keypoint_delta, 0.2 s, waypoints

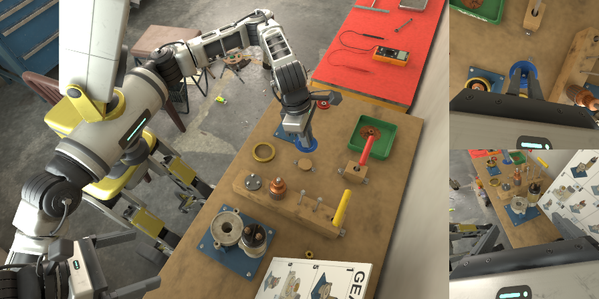R -212 515 126, 72 58 38, 60 -25 -76, 110. L 153 626 446, 28 95 -13, -43 0 -90, 15. Base. Camera 731, -9 82 56, 99 11 0

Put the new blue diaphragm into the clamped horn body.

R500500501 L494480544506500513496500505 B500500500
